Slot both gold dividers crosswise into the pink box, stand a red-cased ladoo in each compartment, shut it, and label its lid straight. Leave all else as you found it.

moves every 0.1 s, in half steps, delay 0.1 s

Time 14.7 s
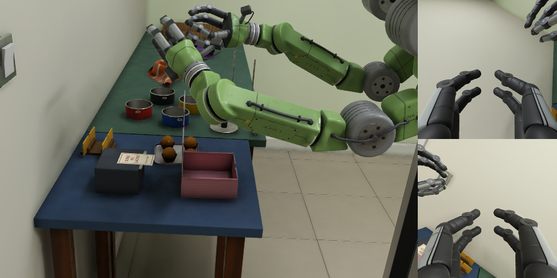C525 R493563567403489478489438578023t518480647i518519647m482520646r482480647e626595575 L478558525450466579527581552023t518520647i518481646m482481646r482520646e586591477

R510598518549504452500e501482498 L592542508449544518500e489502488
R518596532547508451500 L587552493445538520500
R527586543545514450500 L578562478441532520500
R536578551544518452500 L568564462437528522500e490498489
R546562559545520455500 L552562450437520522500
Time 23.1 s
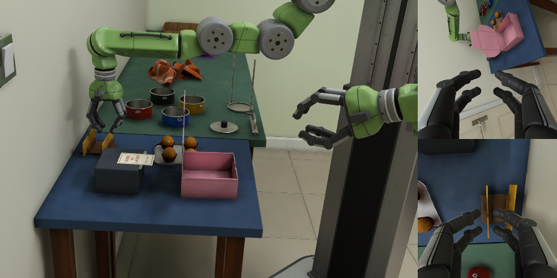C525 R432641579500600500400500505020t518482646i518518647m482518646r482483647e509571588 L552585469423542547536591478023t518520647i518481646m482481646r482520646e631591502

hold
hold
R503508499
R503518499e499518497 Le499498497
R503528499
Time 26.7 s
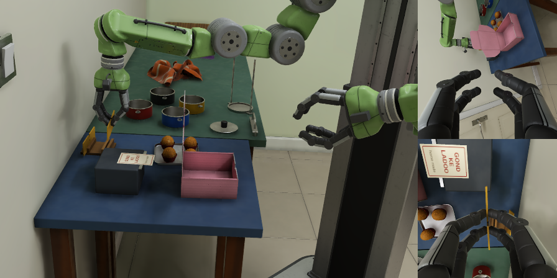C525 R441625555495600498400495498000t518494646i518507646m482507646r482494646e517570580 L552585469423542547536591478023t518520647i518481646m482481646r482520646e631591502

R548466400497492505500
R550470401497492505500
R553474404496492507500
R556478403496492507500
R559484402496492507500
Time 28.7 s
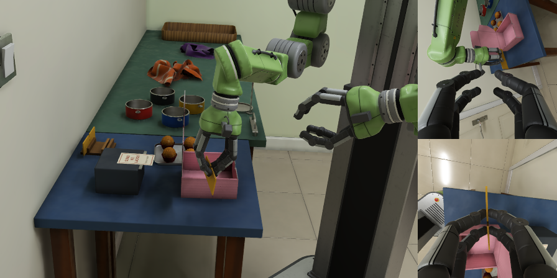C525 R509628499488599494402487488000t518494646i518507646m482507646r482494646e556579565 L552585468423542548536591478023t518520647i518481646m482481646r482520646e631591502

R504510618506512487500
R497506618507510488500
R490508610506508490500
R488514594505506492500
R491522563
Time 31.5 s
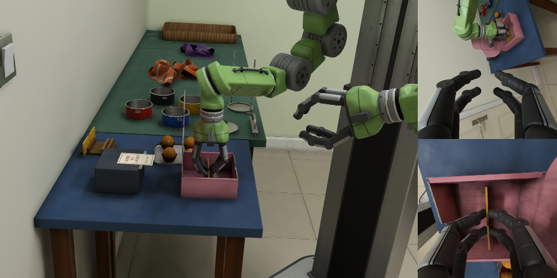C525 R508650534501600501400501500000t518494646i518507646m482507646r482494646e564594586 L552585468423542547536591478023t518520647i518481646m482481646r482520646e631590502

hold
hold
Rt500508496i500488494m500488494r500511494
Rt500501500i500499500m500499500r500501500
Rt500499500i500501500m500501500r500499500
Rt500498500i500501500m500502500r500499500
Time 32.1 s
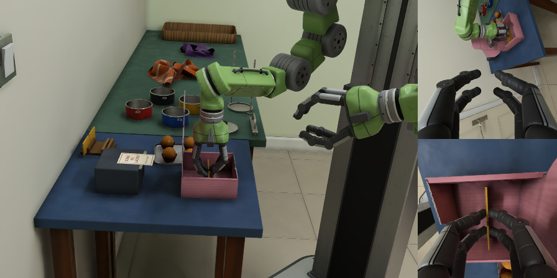C525 R508650534501600501400501500000t518493646i518508647m482508646r482493646e564594586 L552585468423542547536591478023t518520647i518481646m482481646r482520646e631590502

Rt500498499i500502499m500502499r500499499
Rt500498500i500502500m500502500r500498500
Rt500495500i500505500m500505500r500494500
hold
Rm500503500
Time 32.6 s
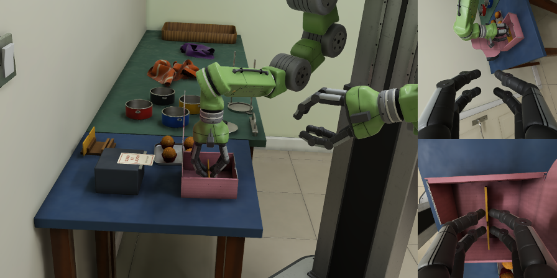C525 R508651534501600501400501500007t518488646i518512647m482512646r482489646e564595586 L552585468423542547536591478023t518520647i518481646m482481646r482520646e631590502

hold
hold
hold
hold
hold
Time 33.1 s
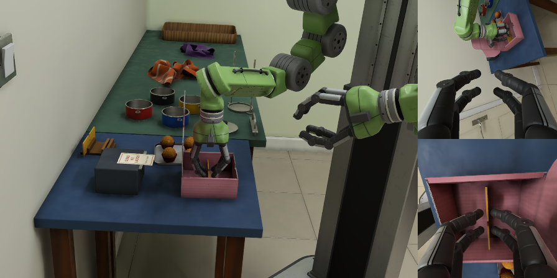C525 R508650534501600501400501500012t518486646i518514647m482514646r482486646e564594586 L552585468423542547536591478023t518520647i518481646m482481646r482520646e631590502

hold
hold
hold
hold
R502498501t500496500i500504500m500504500r500496500
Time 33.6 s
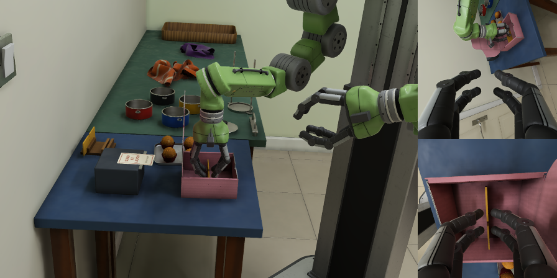C525 R508650534501600501400501500012t518486646i518514647m482514646r482486646e564594586 L552585468423542547536591478023t518520647i518481646m482481646r482520646e631590502

R502494501
R502486501
R502474501
R506452490498500503500e499486494
R511434471497502508500e497488489
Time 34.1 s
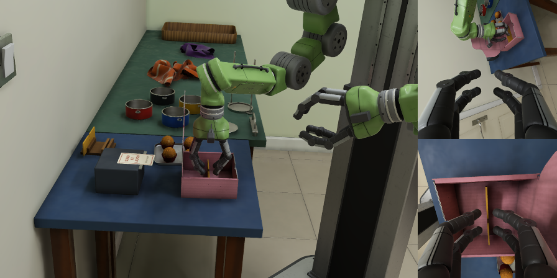C525 R508648534501600501400501500019t518482646i518518647m482518646r482482646e564593586 L552585468423542547536591478023t518520647i518481646m482481646r482520646e631590502

R517434442494502513500e497494479 Le498498499
R518444415493500519500
R511458399490500524500
R501468392487502525500
R487476393487502525500
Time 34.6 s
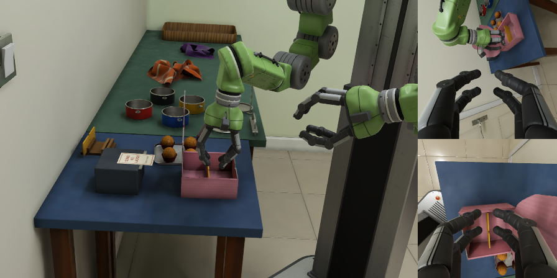C525 R511632514484599494401484502020t518482646i518518647m482518646r482482646e563591579 L552585468423542547536591478023t518520647i518481646m482481646r482520646e631590502

R473482396486500527500
R455490401486500527500
R439496412487500525500
R419498430488500523500
R404500450490500520500
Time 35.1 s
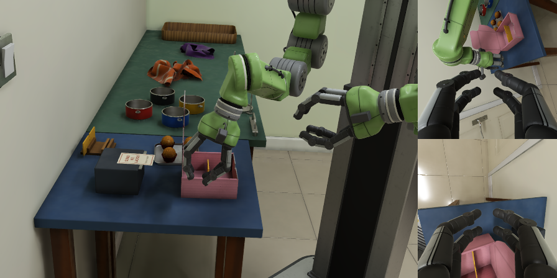C525 R499629488463592485407464505020t518482646i518518647m482518646r482482646e558592564 L552585468423542547536591478023t518520647i518481646m482481646r482520646e631590503

R391502479492502514500
R386502504
R387500531
R391498550500500500500
R399498567504502498500
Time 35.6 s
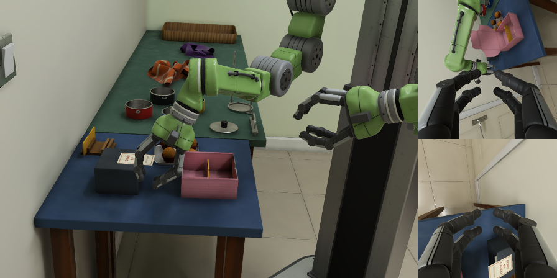C525 R474629485457588482410457508020t518482646i518518647m482518646r482482646e546589557 L552585468423542547536591478023t518520647i518481646m482481646r482520646e631590503

R408496575504502493500
R418494583505502492500
R423494589505502492500
R427494594506502490500
R433492595506500490500
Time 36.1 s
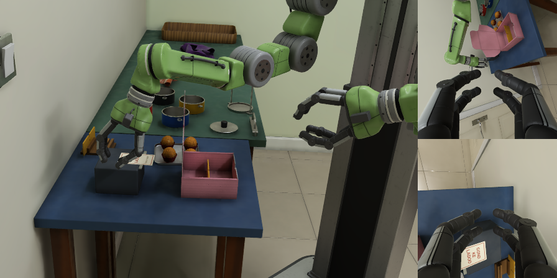C525 R448628507463592487407463507020t518482646i518518647m482518646r482482646e533585561 L552585468423542547536591478023t518520647i518481646m482481646r482520646e631590503

R441490598506500490500
R445492603506502490500
R449494605506502490500
R451494604507502488500
R456496605507500488500
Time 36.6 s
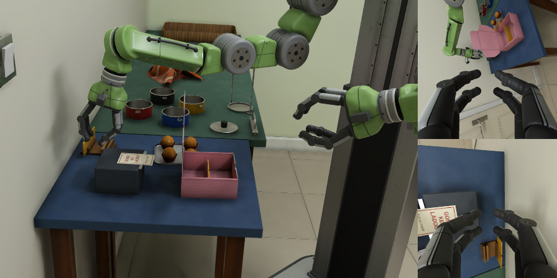C525 R435627531471595492404472506020t518482646i518518647m482518646r482482646e522579569 L552585469423542547536591478023t518520647i518481646m482481646r482520646e631590503

R459496607506500490500
R464502610506502490500
R469506610505502492500
R472514610507502493500
R475524605507500493500
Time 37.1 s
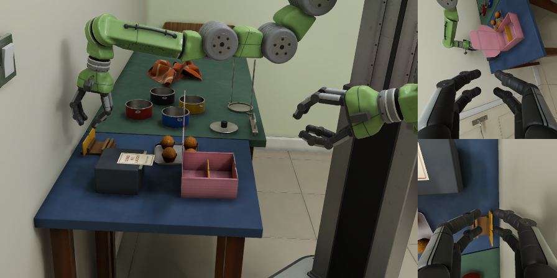C525 R424628562482598497402482506020t518482646i518518647m482518646r482482646e511572580 L552585469423542547536591478023t518520647i518481646m482481646r482520646e631590503

R483540588504500493500
R490554565
R497550536503500499500
R500534514
R502514501
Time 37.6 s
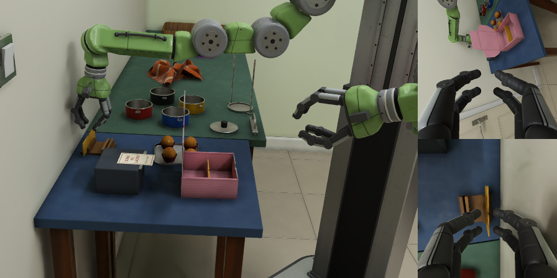C525 R420639579487599500401487505020t518482646i518518647m482518646r482482646e505573588 L552585469423542547536591478023t518520647i518481646m482481646r482520646e631590503

R504504498
R504498498
hold
hold
hold
hold
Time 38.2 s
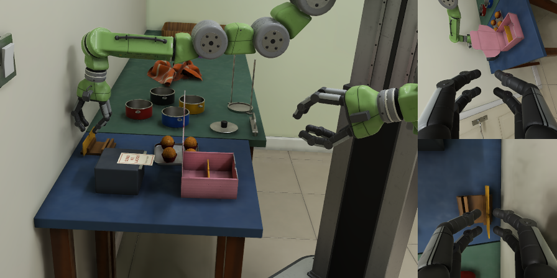C525 R420641580486599501401486505020t518482646i518518647m482518646r482482646e505574588 L552585469423542547536591478023t518520647i518481646m482481646r482520646e631590503

R504496498
hold
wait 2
R511486502500502500500
R514478504
R503480518
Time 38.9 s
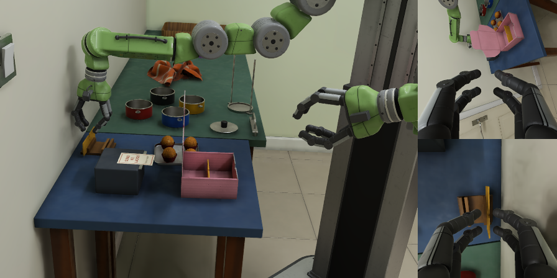C525 R421640579486599501401486506020t518482646i518518647m482518646r482482646e506574588 L552585469423542547536591478023t518520647i518481646m482481646r482520646e631590503

R489492529
R488506523
R494518510
R501514503
hold
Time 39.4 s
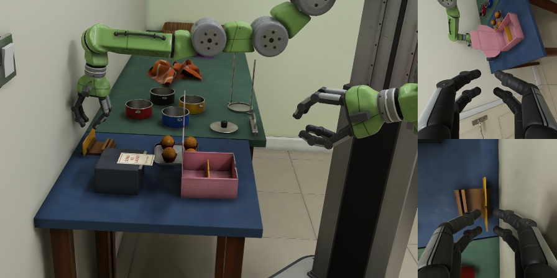C525 R419640584487599501401487506019t518482646i518517647m482518646r482482646e505573590 L552585469423542547536591478023t518520647i518481646m482481646r482520646e631590503

R503498499i500501500
hold
hold
R500506500499498502500i500501500
R498518499
R499530497i500502500
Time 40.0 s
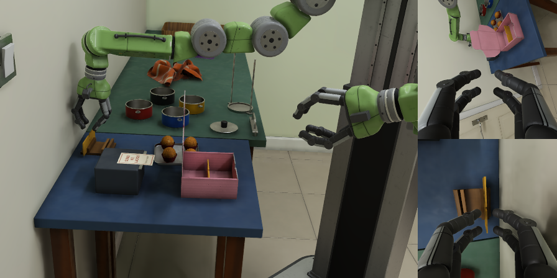C525 R419641584486599501401486505019t518482646i518517646m482518646r482482646e505574590 L552585469423542547536591478023t518520647i518481646m482481646r482520646e631590503

R499534497
R500528500
R500518500i500503500
hold
hold
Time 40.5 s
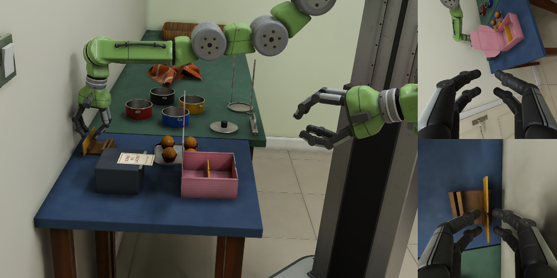C525 R419648583485599500401485505018t518482646i518517646m482518646r482482646e504576590 L552585469423542547536591478023t518520647i518481646m482481646r482520646e631590503

Ri500504501
Ri500505501
Rt500502500i500500501m500498500r500502500
Rt500504500i500496500m500496500r500505500
Ri500495500
R502500501t500504500i500495500m500496500r500505500
Rt500504500i500495500m500496500r500505500
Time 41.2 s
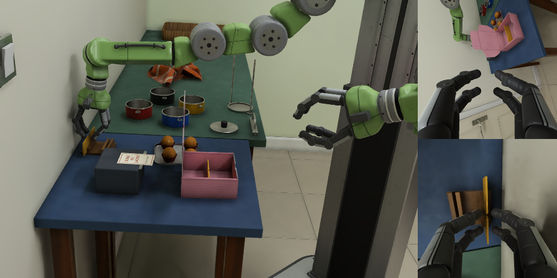C525 R418649583485599500401485505012t518485646i518514646m482515646r482486647e504576590 L552585469423542547536591478023t518520647i518481646m482481646r482520646e631590503

Rt500504500i500495500m500496500r500505500
Rt500504500i500495500m500496500r500505500
Rt500504500i500495500m500496500r500505500
Rt500504500i500495500m500496500r500505500
Rt500499500i500500499m500496500r500500499
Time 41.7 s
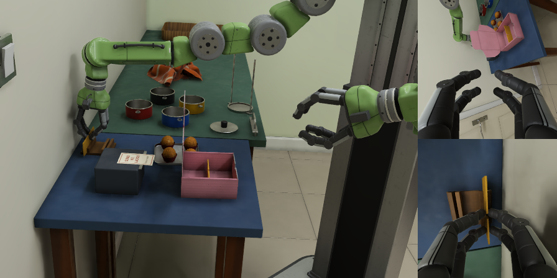C525 R418649583486599500401486505001t518491646i518508647m482510646r482492647e504575590 L552585469423542547536591478023t518520647i518481646m482481646r482520646e631590503

Rt500503498i500494497m500496498r500505497
Rt500509496i500485493m500487494r500515493
Rt500516492i500477488m500480489r500523488
Rt500517492i500476487m500478488r500525487
hold
